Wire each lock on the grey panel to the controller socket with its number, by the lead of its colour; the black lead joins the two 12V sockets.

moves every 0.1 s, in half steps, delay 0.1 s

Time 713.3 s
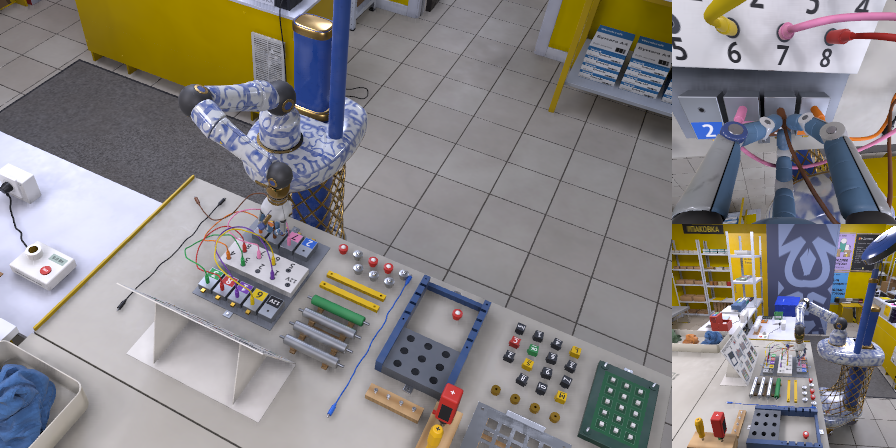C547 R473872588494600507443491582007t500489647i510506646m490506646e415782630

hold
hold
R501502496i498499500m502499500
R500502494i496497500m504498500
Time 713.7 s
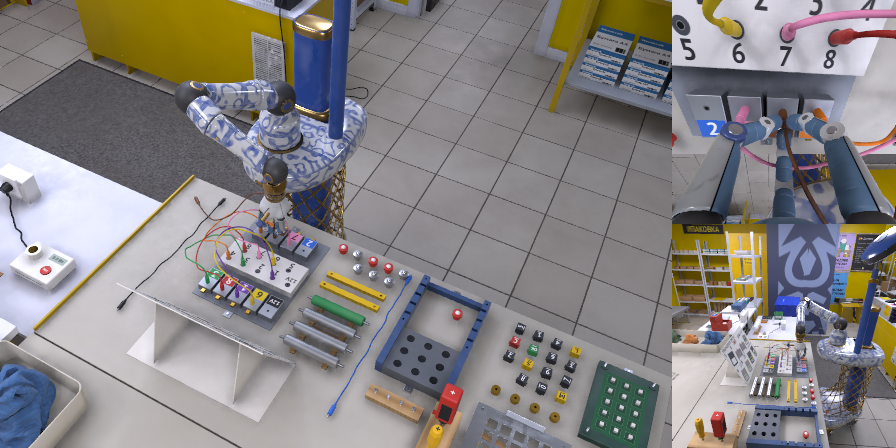C547 R473872588496600505443494582007t500489647i510506646m490506646e413782631

R500504494m502499500
R501508498t500507497i492495496m508496496
R500512500
R499514502
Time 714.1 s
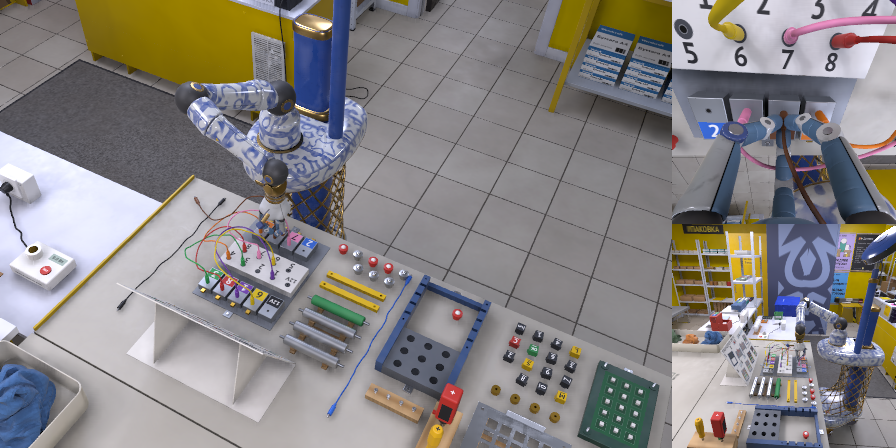C547 R473873587496600505443494582004t500490646i508504647m491504646e414783631

R499516502
R500518500
R500516500
R500518500
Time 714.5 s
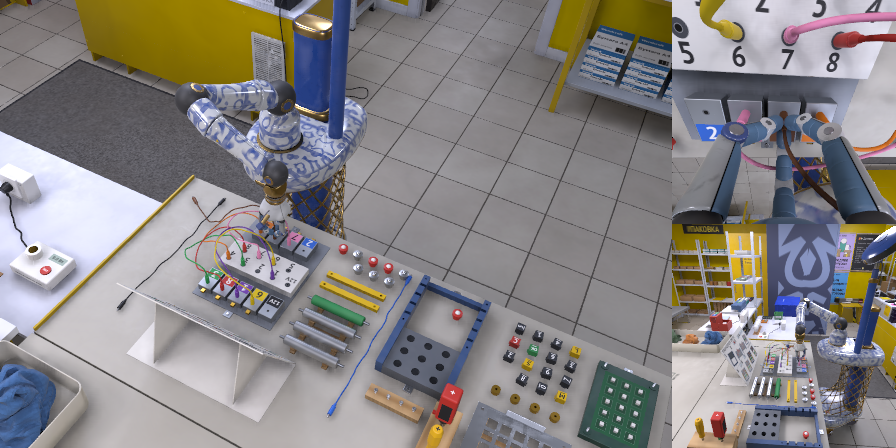C547 R473874588496600505443494582004t500491646i508505646m491505646e414783630

R500518500
hold
hold
hold
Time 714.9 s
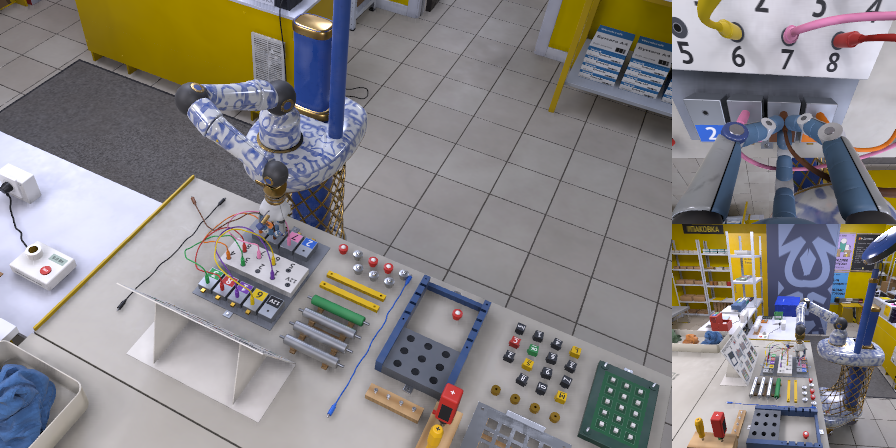C547 R473874588496600505443494582004t500491646i509505646m491506646e414783630

hold
hold
R500508500
R500502500t500503498i495497497m505496497
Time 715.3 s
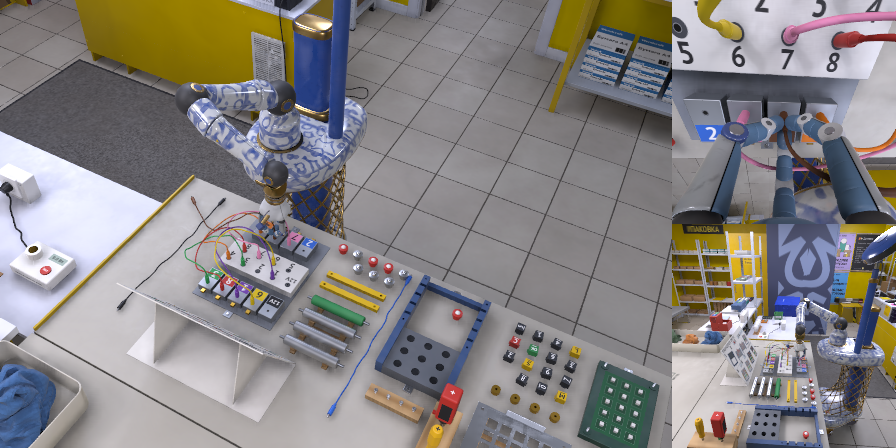C547 R473874588496600505443494582004t500491646i509505646m491506646e414783631

R500498500t500499500i499499499m501499499
R501494498t500495501i503502500m497501500
R504480495t500495501i504502501m496502501e499498502
R508460490i504502500m496502500
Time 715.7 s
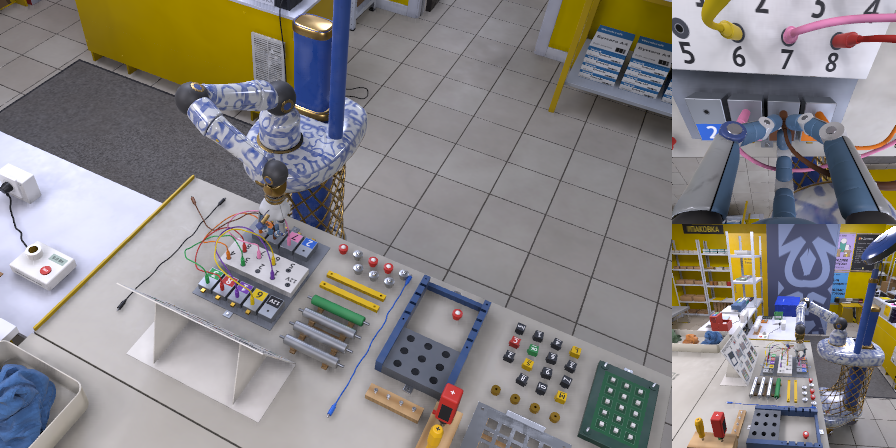C547 R473872587496600505443494582010t500487647i511506646m489506646e414783631

R515442478m498501500
R522428466500502500500
R521416468498510499500
R508410480495522496500e510464519
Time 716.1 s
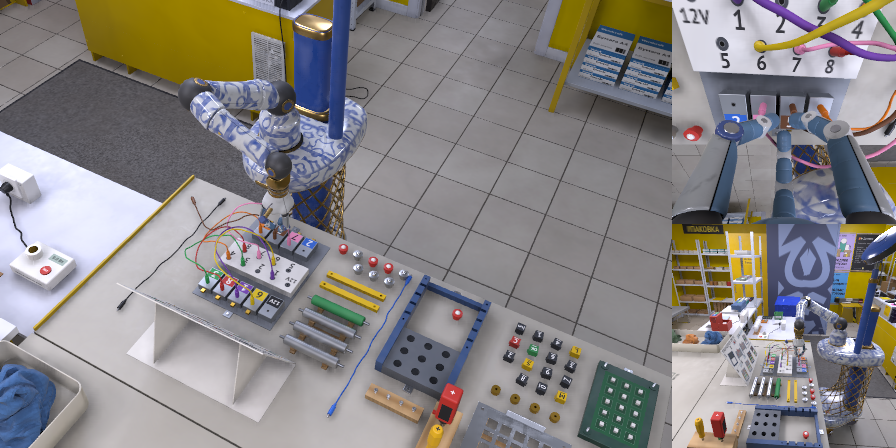C547 R477858581497600504445495584014t500485647i513508646m487507646e418777630

R488416493491540494500e495460541
R472430500487558495500e486456559
R461448506486568497500
R455464510484572496500
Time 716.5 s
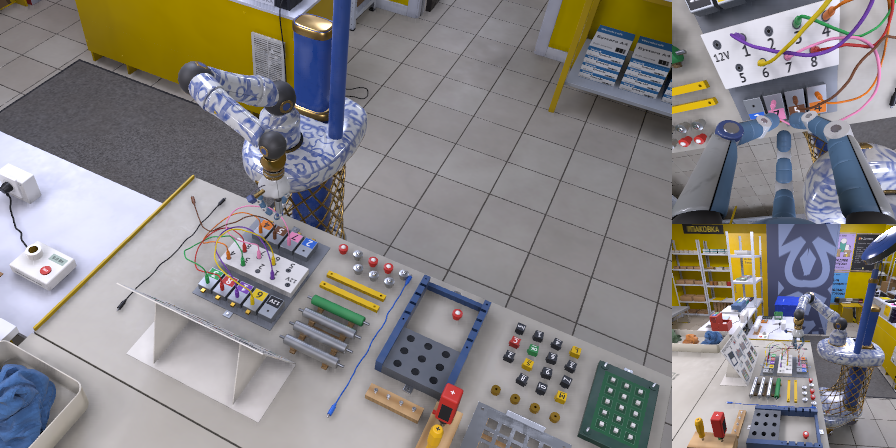C547 R474844581500600497473503596014t500485647i513508646m487507646e417770638

R448478512484572498500
R445484515485572500500
R441490518483574504500
R441494520484574507500e521454562
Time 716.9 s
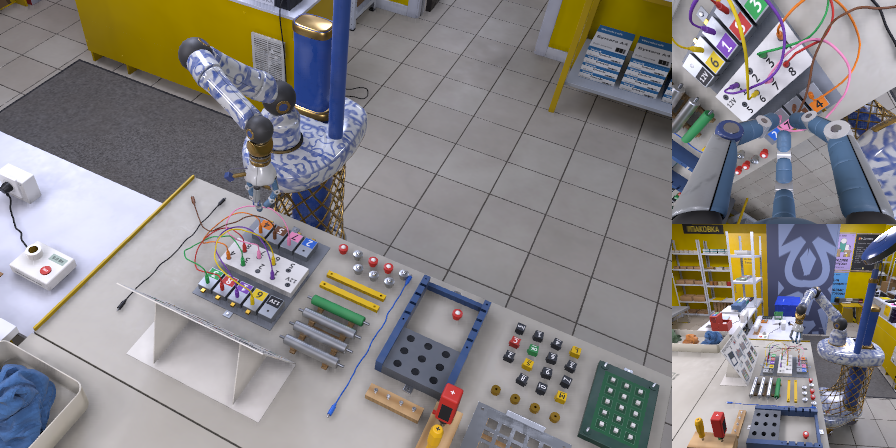C547 R463839583497599486525514596014t500485647i514508646m487507646e416761653

R439498523486572508500
R437500523487570510500
R434502526489572513500
R436502526490572513500
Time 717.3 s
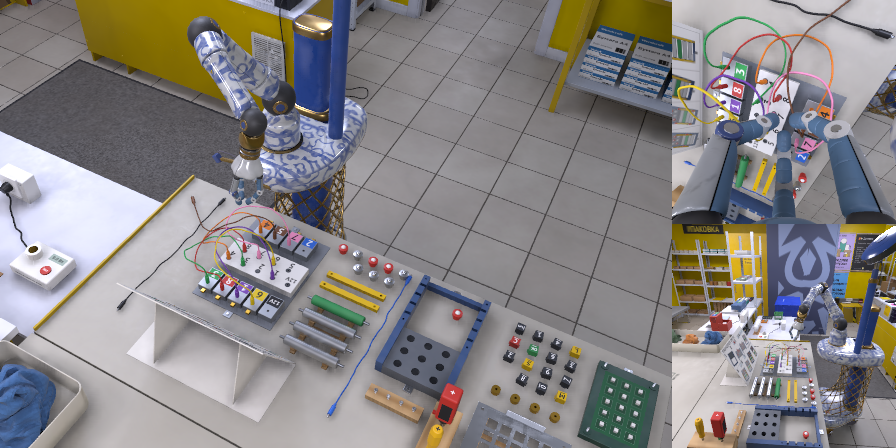C547 R448839588480596482572527564014t500485647i514508646m487507646e425748667

R435506528490572513500
R434508530492572516500e548472499
R433512534495572517500
R434516537497572518500
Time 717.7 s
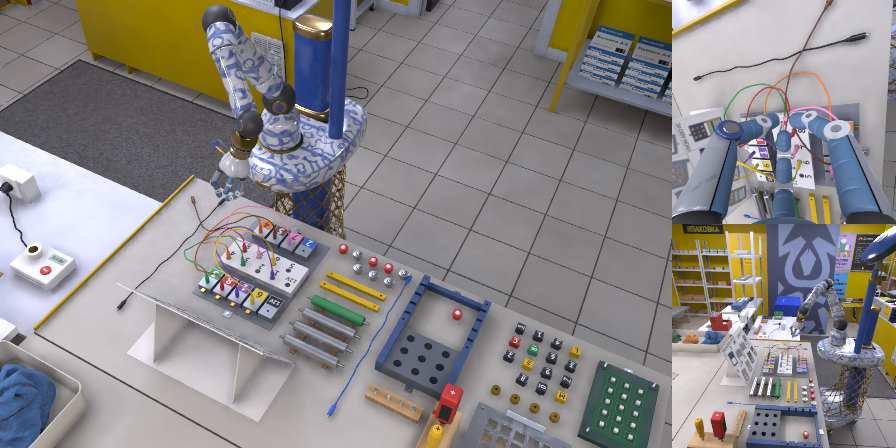C547 R433840595462592492590539519014t500485647i514508646m487507646e434742668

R438520538500570517500
R440522539502570518500
R443528542504568517500e479524455
R446534543506568517500e467534453
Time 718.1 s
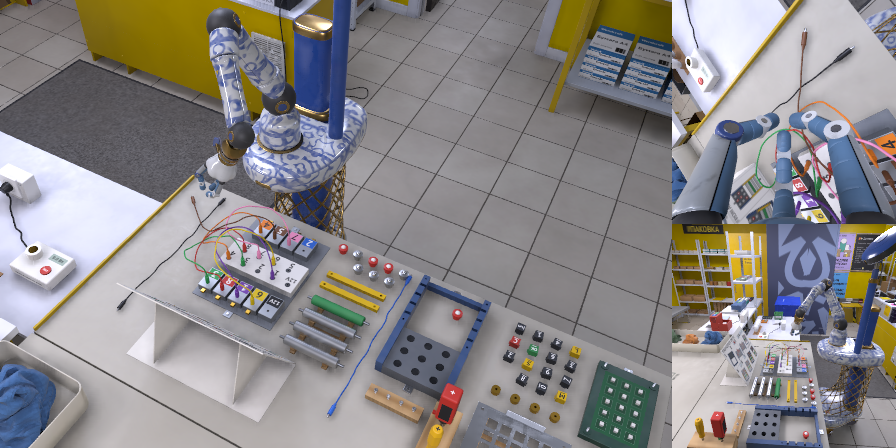C547 R420845604453587514583549474014t500485647i514508646m487507646e435744660

R450542545509568516500
R454550546511568515500
R459564544512566513500
R464578542511562511500
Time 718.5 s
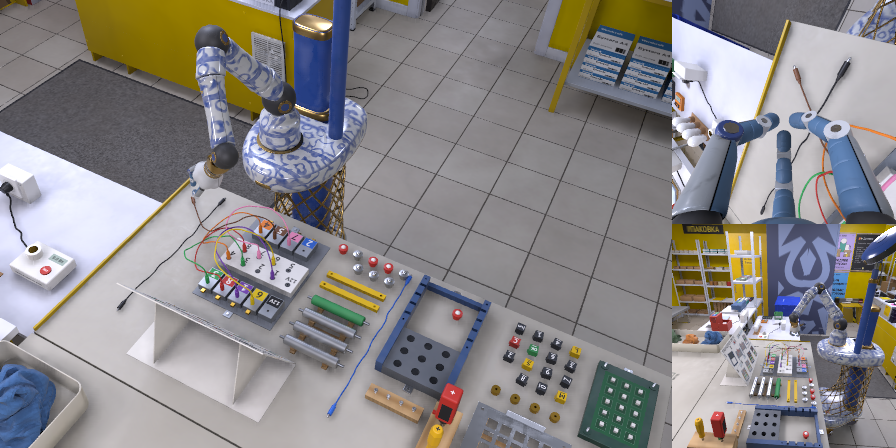C547 R412854613456581539561558446014t500485647i514508646m487507646e429750653

R475592537510556508500e442578450
R482602529509548506500e444586452
R488596521507534505500e456580459
R493580512503520503500
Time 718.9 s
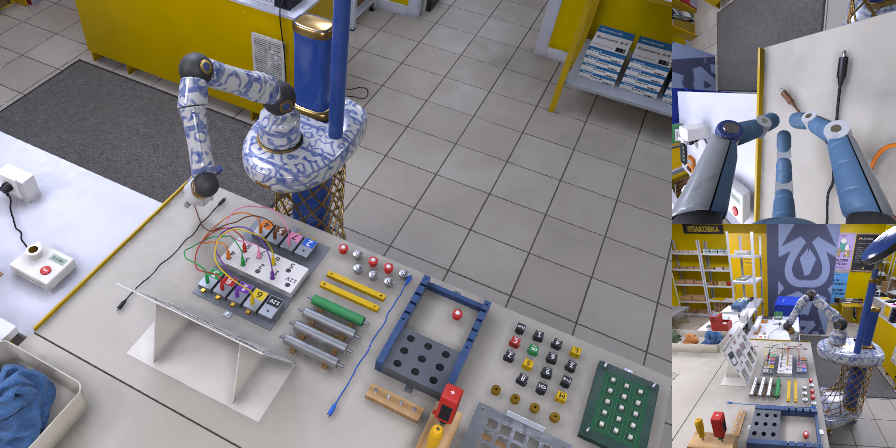C547 R407875621473575560531566432014t500485647i514508646m487507646e415770640

R498548506502510501500
hold
R500500500
hold
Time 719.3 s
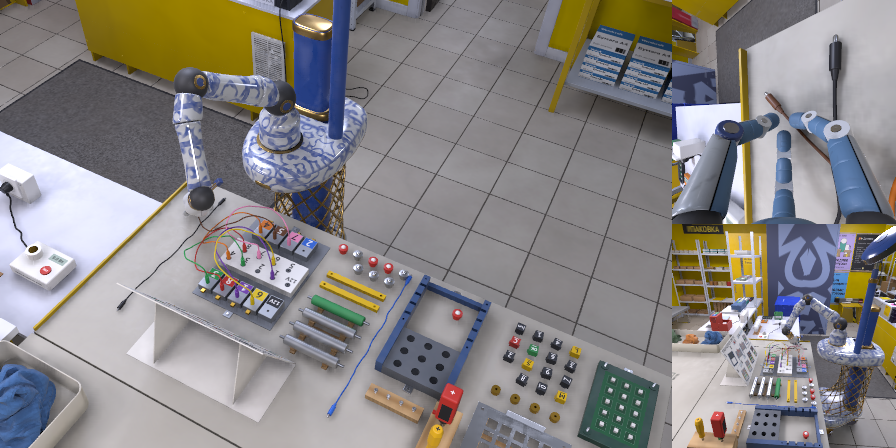C547 R406882622475574562528567431014t500485647i514508646m487507646e413775638

hold
hold
R499500504
R497502507500504500500
R496504509500506500500
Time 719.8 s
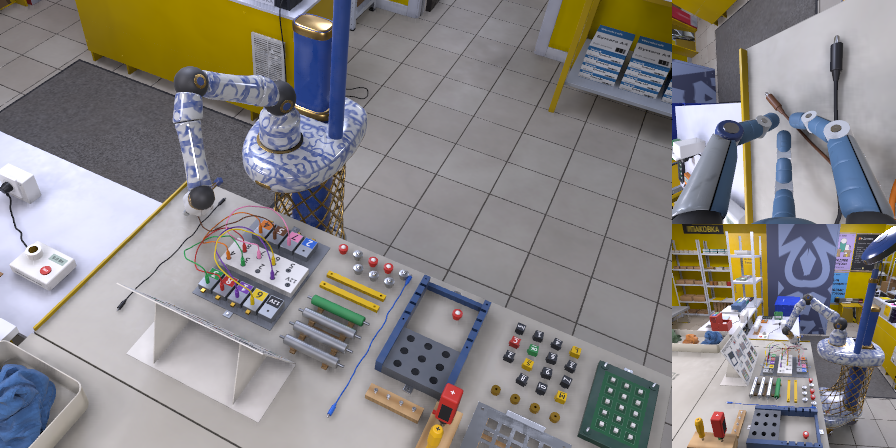C547 R406882623476574562527567431014t500485647i514508646m487507646e413775638

R494504509500506500500
R494504509500504500500
R496504509500504500500
R496506509
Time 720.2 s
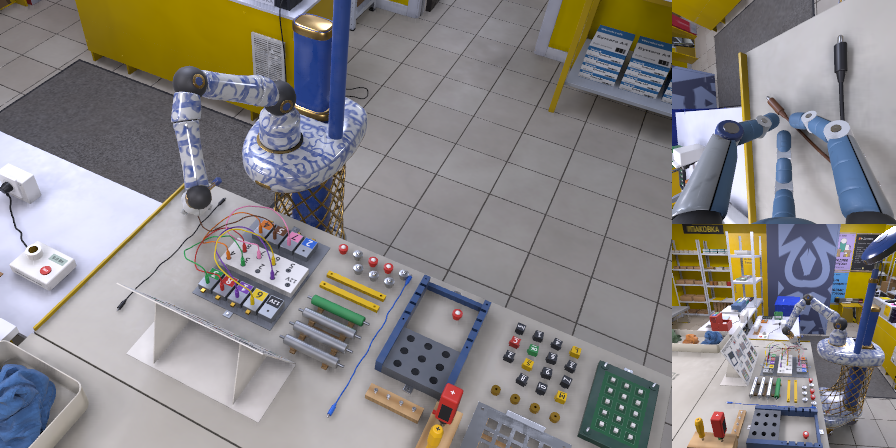C547 R405883625478574563525567430014t500485647i514508646m487507646e412775639

R496506509
R498508506
R499508502
R500506500
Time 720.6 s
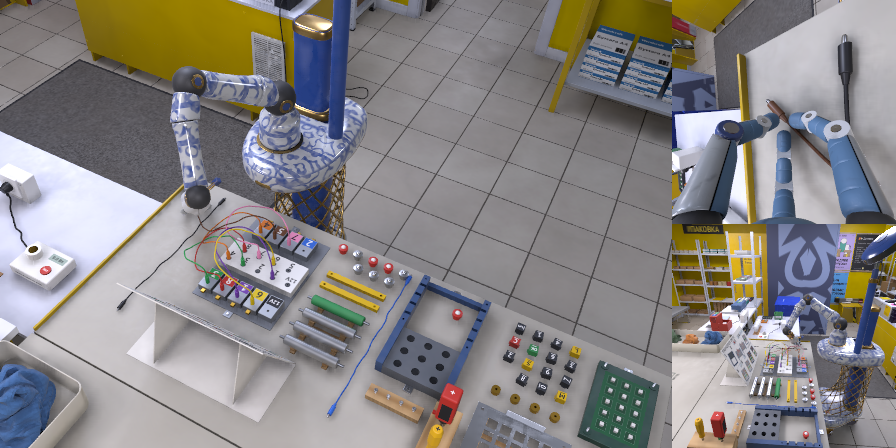C547 R405884626478574563525567430014t500485647i514508646m487507646e411776639

R500506500
R500506500
R500506500
R500506500i499500501
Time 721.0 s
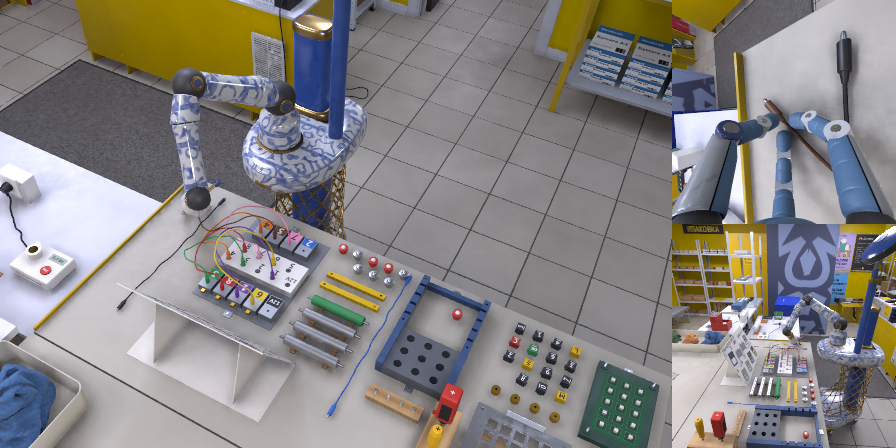C547 R405885626478574563525567430014t500485647i514507646m487506646e411777639

R500498500
Ri500502501m500502501
R499498502m500502501
hold
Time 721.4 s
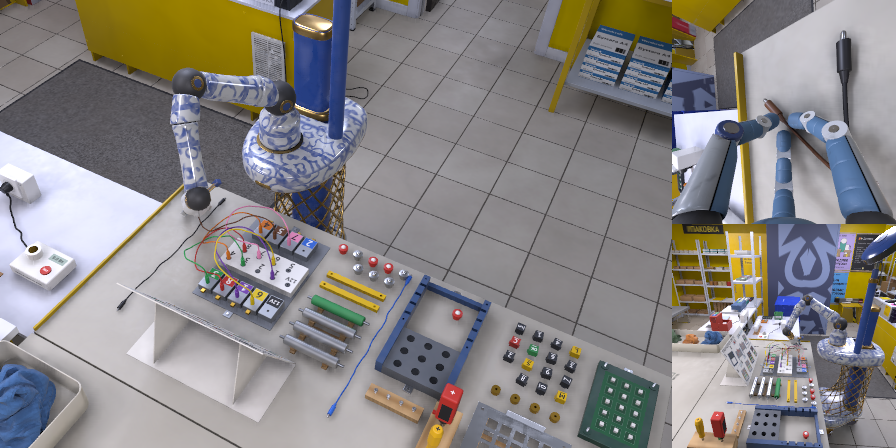C547 R405885626478574563525567430013t500485647i513507647m487507646e411777639

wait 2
R501500503t500505500i496498500m504498500
Rt500506500
R501502503t500506500i495498500m504498500
R502506501t500506500i495497500m505497500
R500508500t500506500i495497500
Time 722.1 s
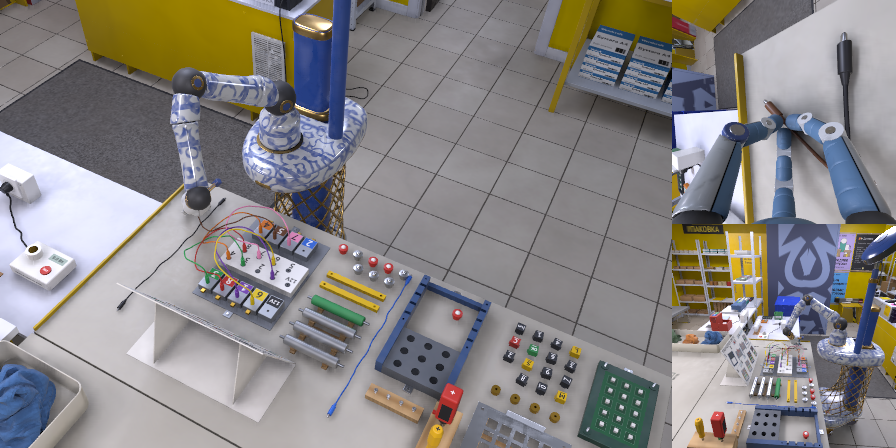C547 R405885626478574563525567430005t500491647i509505647m491505647e411776639

Rt500506500i495498500m505498500
R499506502t500503499i494498500m506498500
R499504502t500502498i493498499m507498499
R499496504t500507497i494499497m506499497
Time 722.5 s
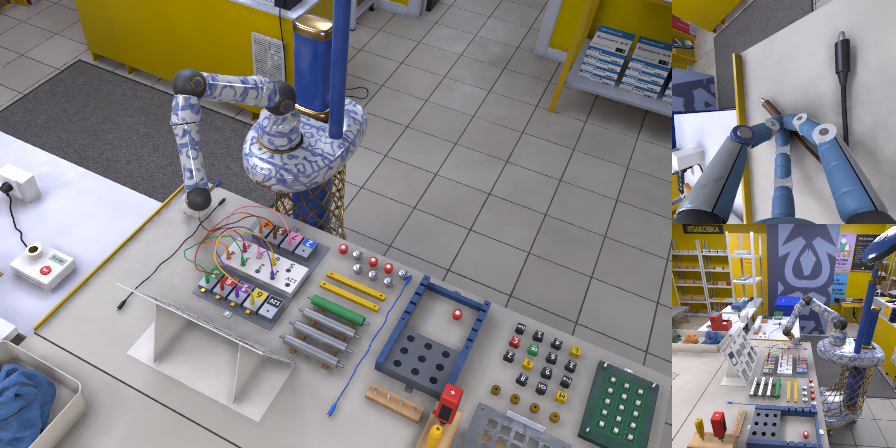C547 R405886626478574563525567430000t500492649i507501648m493501648e411777638

R499486504t500512494i489497493m511497493
R499472502t500517492i484493489m516493489
R500462500t500516491i482490488m517491488
R500458500t500515492
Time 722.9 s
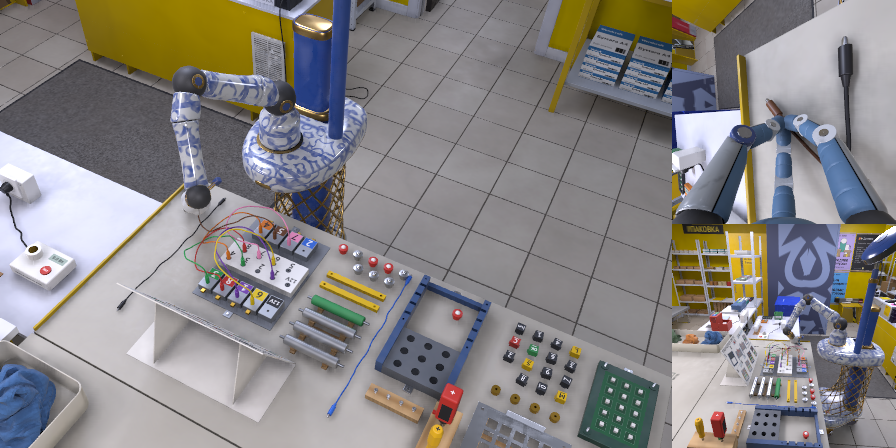C547 R405882626478574563525567430000t500495648i506504648m493504648e413773641

R500460500
R500472500
hold
Rm517490489
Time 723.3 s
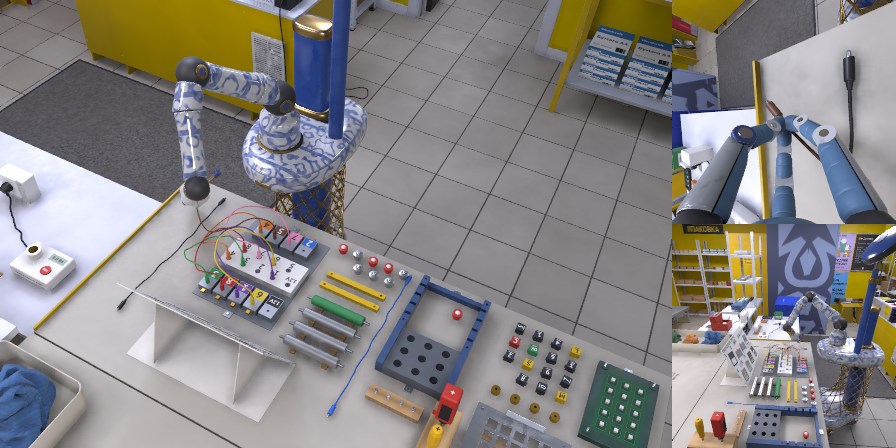C547 R405875626478574563525567430000t500495647i506504648m493504648e415769643

hold
hold
R497500501i483490489
B500502500
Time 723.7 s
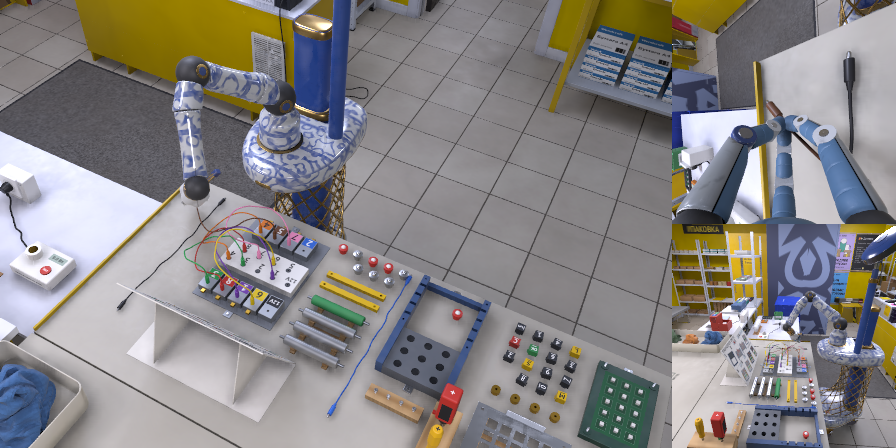C547 R405875626478574563525567430000t500496647i506504648m493504648e415769642

R495500502 B500503500
R494500504 B500505500
R491500507 B500506500
R488500508 B500507500
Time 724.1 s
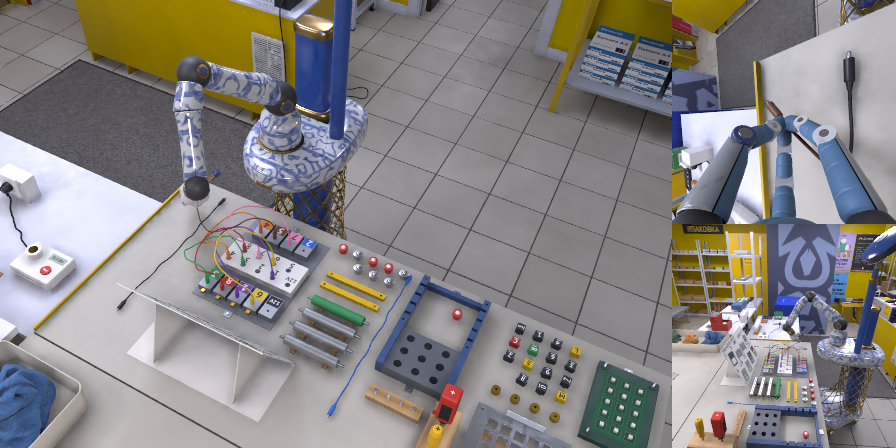C547 R405875626478574563525567430000t500496647i506504648m493504648e416769642

R486498508e491502512 B500508500
R484498509 B500509500
R484500509 B500510500
R481500510 B500511500
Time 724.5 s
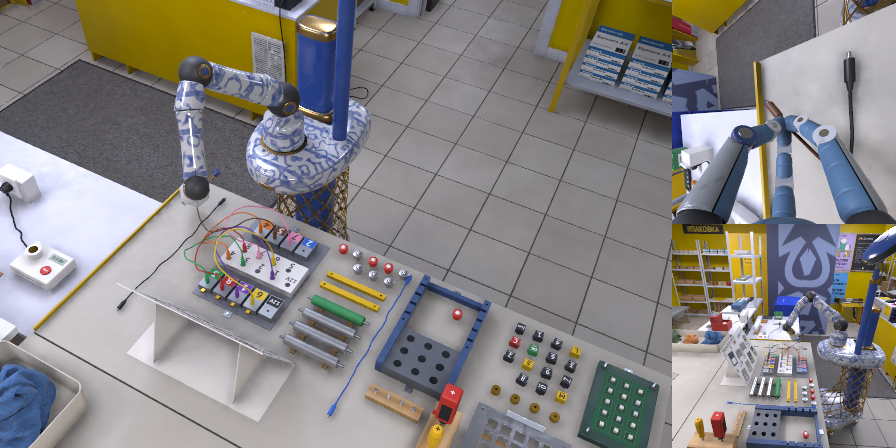C547 R405875626478574563525567430000t500496647i506504648m493504648e417769643

R478500513 B500512500
R478500513 B500513500
R475500514 B500514500
R475498514 B500515500
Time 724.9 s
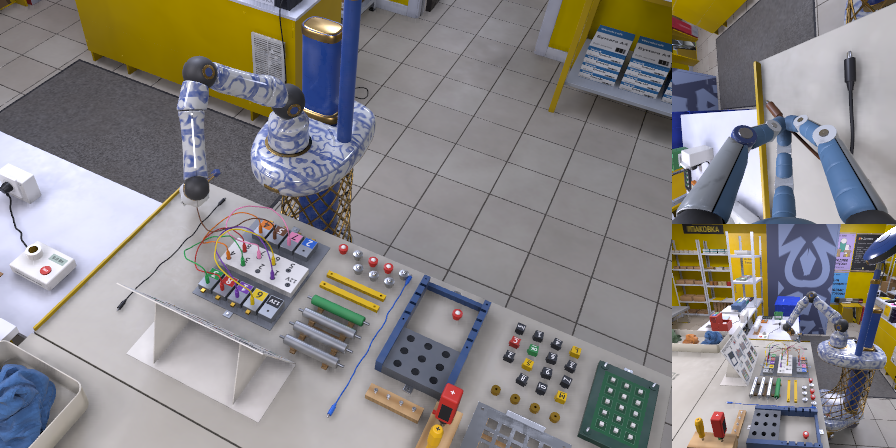C547 R405875626478574563525567430000t500496647i506504648m493504648e421769642

R473498515 B500515500
R473500515 B500516500
R473500515 B499517499
R472500517 B499517499
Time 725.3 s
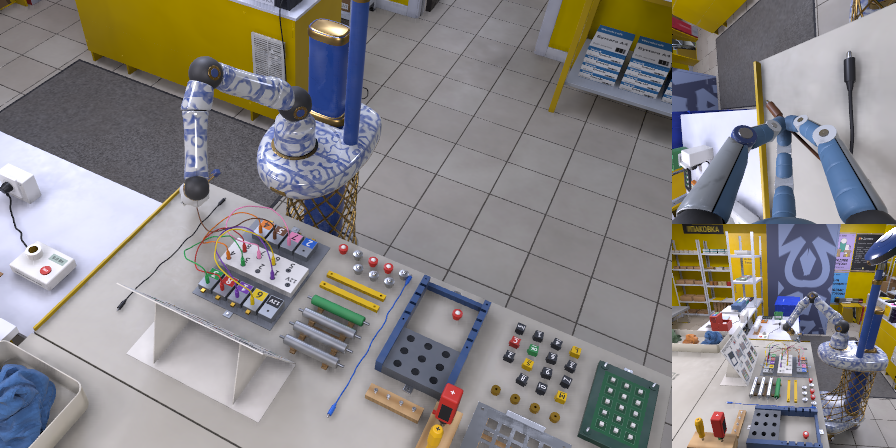C547 R405875626478574563525567430000t500496647i506504648m493504648e424769641

R472498517 B500517500
R470500516e488502519 B500517500
R470500516 B500518500
R469500518 B500518500
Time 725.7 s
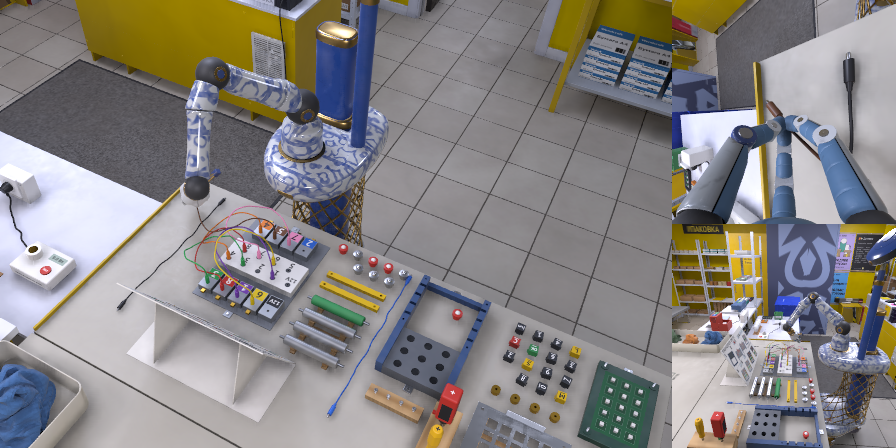C547 R405875626478574563525567430000t500496647i506504648m493504648e429769641

R469498518499500502500 B500518500
R470500516 B500518500
R472500517 B500517500
R472500517 B500517500
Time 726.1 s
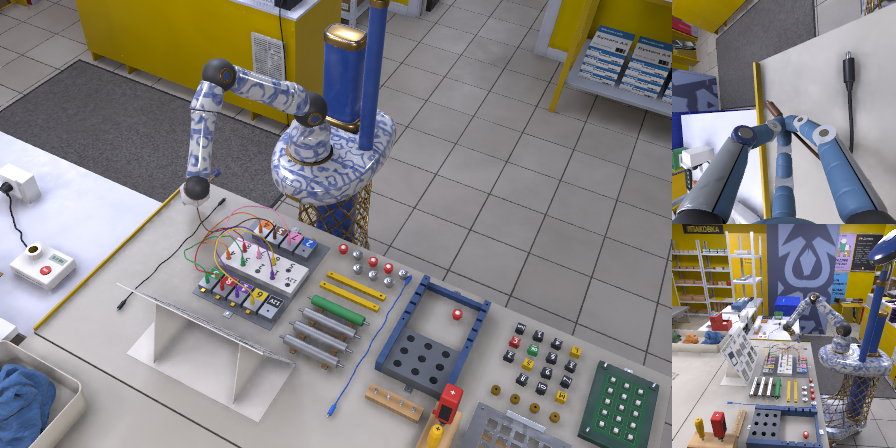C547 R405875626478574563524567430000t500496647i506504648m493504648e435769640

R470500516 B500517500
R473498515 B500516500
R475498514 B500516500
R474500516 B500515500
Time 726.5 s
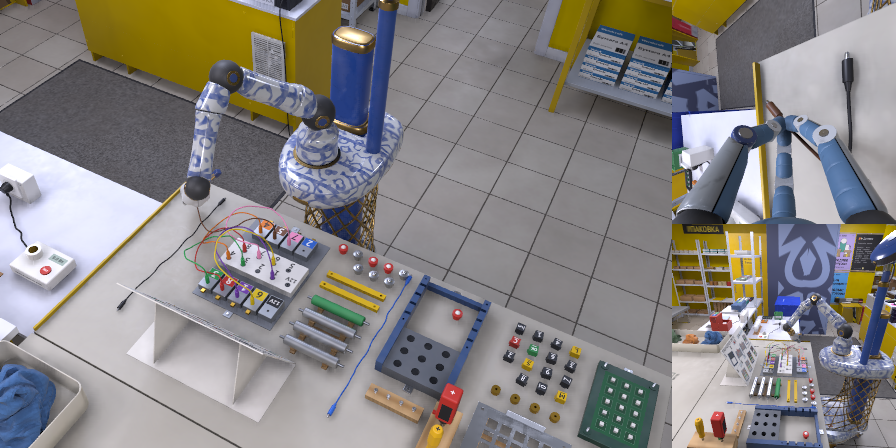C547 R405875626478574563524567430000t500496647i506504648m493504648e439769639

R475500514 B500514500
R478500513 B500513500
R480500514e492506514 B500513499
R481500510 B500512499
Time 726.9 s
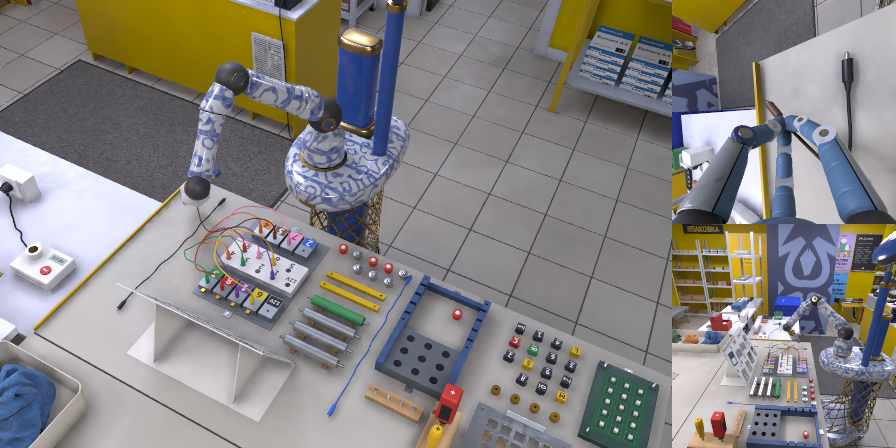C547 R405875626478574563524567430000t500496647i506504648m493504648e444770638

R481498510 B499511500
R484498509 B499509501
R488500508 B500508500
R488500508 B500507500
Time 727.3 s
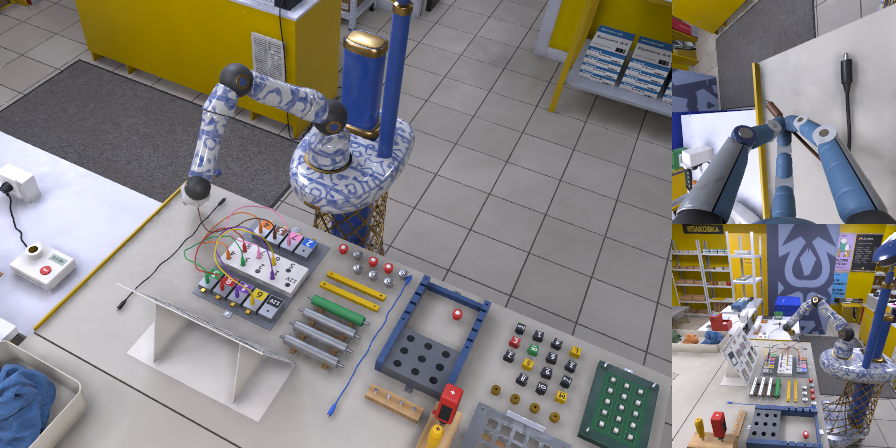C547 R405875626478574563524567430000t500496647i506504648m493504648e446771638

R489500506 B500506500
R491498505 B500505500
B500503500
R496500500 B500502500
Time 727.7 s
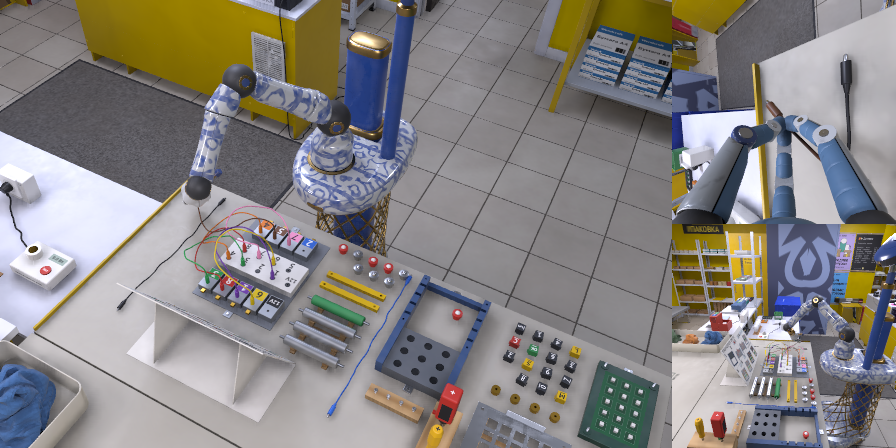C547 R406875626478574563524567430000t500496647i506504648m493504648e448771637

hold
hold
hold
hold
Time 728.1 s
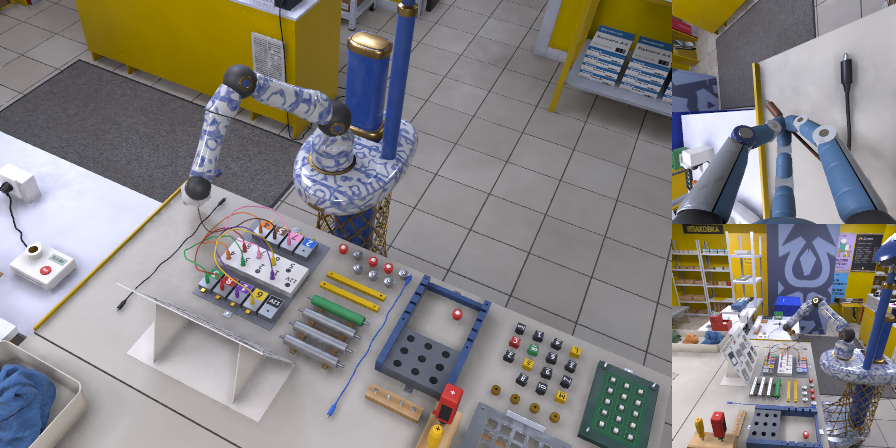C547 R405875626478574563524567430000t500496647i506504648m493504648e448771637

R497470497500494500500
R493438491500486500500
R490412481498472499500
R486402471497460497500
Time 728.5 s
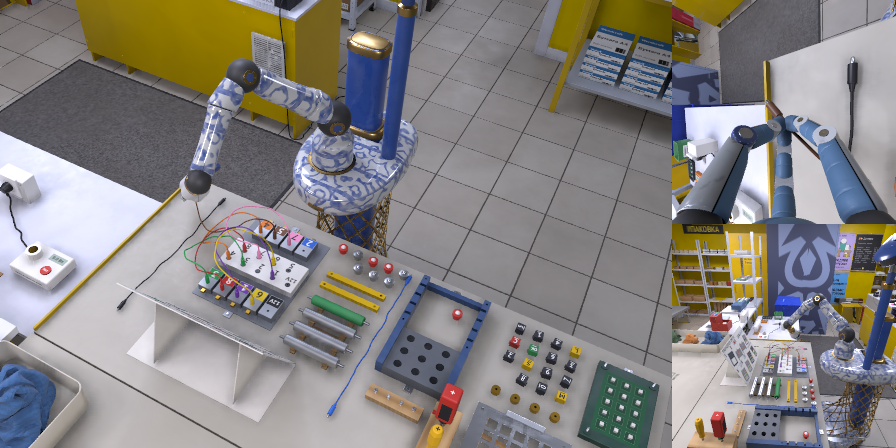C547 R404865624472575560531567432000t500496647i506504648m493504648e453764639

R480394451495446496500e554434532
R477396437494436493500
R475402421492430493500
R479412410493428491500
